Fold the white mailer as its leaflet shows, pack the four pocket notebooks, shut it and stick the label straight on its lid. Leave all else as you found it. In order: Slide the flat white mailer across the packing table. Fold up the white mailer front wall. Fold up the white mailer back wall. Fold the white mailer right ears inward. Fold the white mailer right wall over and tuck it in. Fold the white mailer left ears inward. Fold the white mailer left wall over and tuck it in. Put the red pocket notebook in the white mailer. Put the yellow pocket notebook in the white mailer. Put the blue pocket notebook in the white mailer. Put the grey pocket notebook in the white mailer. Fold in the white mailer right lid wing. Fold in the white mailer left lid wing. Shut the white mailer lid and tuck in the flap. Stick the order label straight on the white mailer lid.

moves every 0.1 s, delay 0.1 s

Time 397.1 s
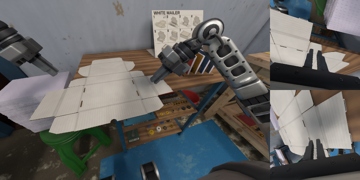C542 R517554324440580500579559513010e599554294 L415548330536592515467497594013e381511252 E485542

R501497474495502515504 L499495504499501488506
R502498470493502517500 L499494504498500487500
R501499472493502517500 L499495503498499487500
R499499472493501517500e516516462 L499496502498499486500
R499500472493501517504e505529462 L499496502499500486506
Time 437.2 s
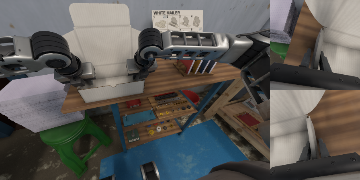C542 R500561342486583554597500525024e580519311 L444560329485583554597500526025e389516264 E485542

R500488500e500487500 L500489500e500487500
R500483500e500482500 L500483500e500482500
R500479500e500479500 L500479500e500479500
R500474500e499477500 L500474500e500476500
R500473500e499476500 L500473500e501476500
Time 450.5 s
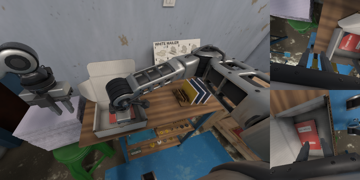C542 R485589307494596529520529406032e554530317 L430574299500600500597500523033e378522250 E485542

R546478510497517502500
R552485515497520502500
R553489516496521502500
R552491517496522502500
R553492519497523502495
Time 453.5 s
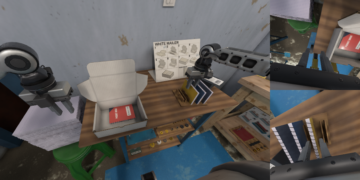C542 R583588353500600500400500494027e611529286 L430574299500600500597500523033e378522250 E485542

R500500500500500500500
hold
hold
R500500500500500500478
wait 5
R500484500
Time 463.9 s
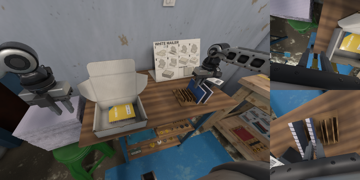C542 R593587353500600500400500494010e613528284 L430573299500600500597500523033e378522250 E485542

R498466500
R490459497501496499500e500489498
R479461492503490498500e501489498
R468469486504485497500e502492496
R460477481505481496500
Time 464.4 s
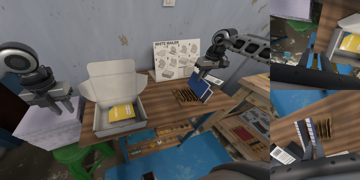C542 R589572352501600503401502487010e613525283 L430574299500600500597500523033e378522250 E485542

R456486477505478496500
R454492474505476496500
R454496473506475496500
R454498473506475496500
R453500474506476496500
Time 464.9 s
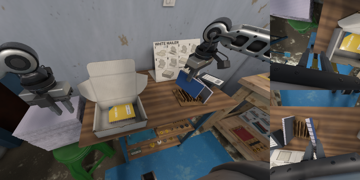C542 R565564339507599515415514448010e614523282 L430574299500600500597500523033e378522250 E485542

R451501475506476496500
R450501477505476496500e482490522
R449501480505477496500
R448501483506478496500
R448502484505478496500
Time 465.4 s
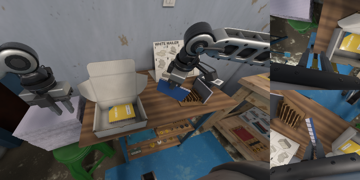C542 R538564326505595529448527419010e605519293 L430574299500600500597500523033e378522250 E485542

R447503487505479496500
R446503489505480497500e453488528
R445502491505480497500e450490525
R446502492505480496500e447492521
R447504493505481497500
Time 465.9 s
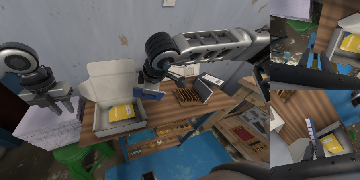C542 R509566319498592540486539409010e581514310 L430573299500600500597500523033e378522250 E485542

R448505494506482497500
R451510495508483498500
R458517496511485499500
R475526500515492501500
R492533503518498504500
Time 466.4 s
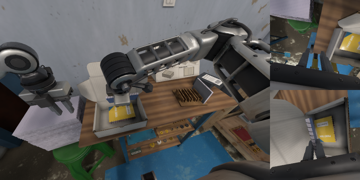C542 R482571316489586550518551416010e554514316 L430574299500600500597500523033e378522250 E485542

R500534501518499505500
R502531499516500504500
R501525499513500503500
R501519500510500503500
R501510501506500502500
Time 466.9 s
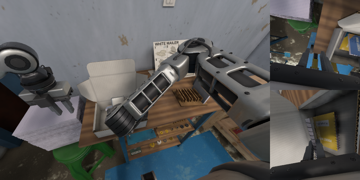C542 R479589317482564575515577438010e541527317 L430574299500600500597500523033e378522250 E485542

R500503501502500500515
R500498502499501499500
R500497503497500499531
R500501502492500498500
R500507498487500497505
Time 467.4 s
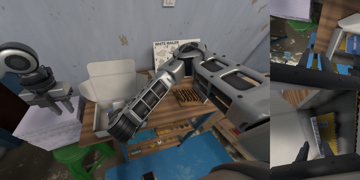C542 R479590318482563576515578439041e541527317 L430574299500600500597500523033e378522250 E485542

R501510495484500496500
R502510493483500496500
R502511492483500496500e511500501
R502512492483500496500e507500500
R502511494483500496500
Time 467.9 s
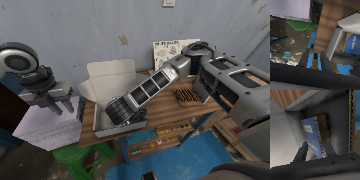C542 R480595315487583554520556419046e547527317 L430573299500600500597500523033e378522250 E485542

R501509495484500496500
R501506495486500497500
R501503496490500498500
R501501497495500499500
hold
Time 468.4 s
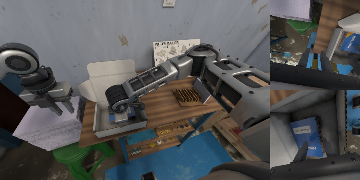C542 R481599312493595529522530407046e551528317 L430574299500600500597500523033e378522250 E485542

R500500500
hold
R500497499
R502483493
R505467488500500500491
R512459488500502500500
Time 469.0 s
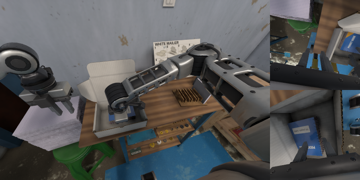C542 R481596310493596529522530407046e551527317 L430574299500600500597500523033e378522250 E485542

R521459492499504500491
R533469501498508501500
R544481509498513501500
R550489513497516501500
R550493515497517502500e554498482
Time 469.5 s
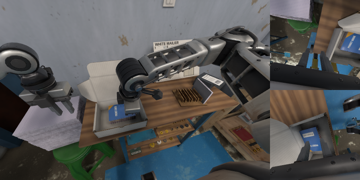C542 R495578309495596528510528405032e567518315 L430574299500600500597500523033e378522250 E485542

R550496516497518502500
R550497517497518502495
R550497518497519502500
R551497519497519501500
R551497521497520501500
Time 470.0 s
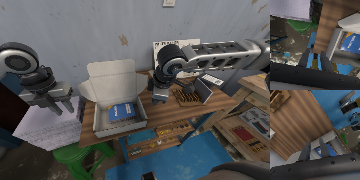C542 R523575317499597523476522405027e596519302 L430574299500600500597500523033e378522250 E485542

R551498521497521502500
R552498522497522502500
R552497523496523502500
R552497524496524502500
R552497525497524502500
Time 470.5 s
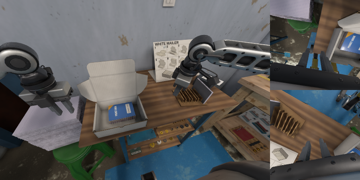C542 R552573329503599516439514422027e612524284 L430574299500600500597500523033e378522250 E485542

R552497525497524502500
R552498525496525503500
R552498526496525503500
R552497526496525502500e498496501
R549498525497524502500
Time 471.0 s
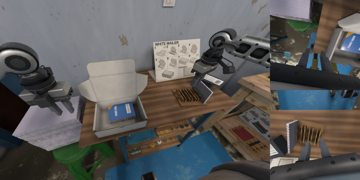C542 R581572343502600506410505458027e616526278 L430574299500600500597500523033e378522250 E485542

R545501524497522502500
R535511518498517501500
R523519513499511500500
R511514507500506500500
R503505502
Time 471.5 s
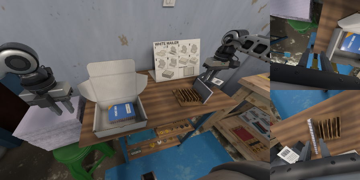C542 R603576353500600500400500492027e614525282 L430574299500600500597500523033e378522250 E485542

R500500500500500499500
hold
hold
R500510501
R500521501
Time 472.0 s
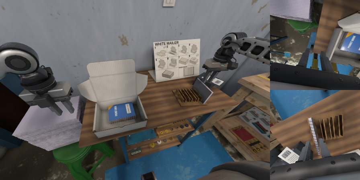C542 R604577354500600500400500494027e614525283 L430574299500600500597500523033e378522250 E485542

R500525501
R500522501
R500513500
R500504500500501500500
hold
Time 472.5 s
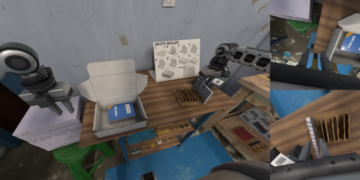C542 R604588354500600500400500494027e613528283 L430574299500600500597500523033e378522250 E485542

R500500500500500500495
hold
hold
R500500500500500500478
hold
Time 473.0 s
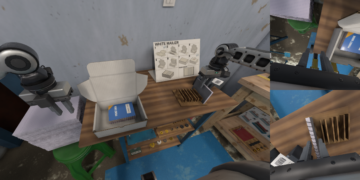C542 R604588354500600500400500494011e613528283 L430574299500600500597500523033e378522250 E485542

hold
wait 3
R500483500
R499467499
R490460497502496499500
R478463493503491499500
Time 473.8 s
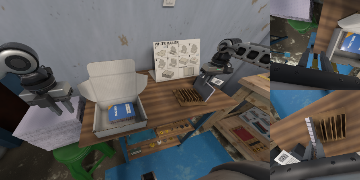C542 R603579354500600500400500494010e614526282 L430574299500600500597500523033e378522250 E485542

R468469488503487497500
R460476483504483497500
R456485480505480496500
R454491477505478496500e502497495
R453496476505478496500e501497498
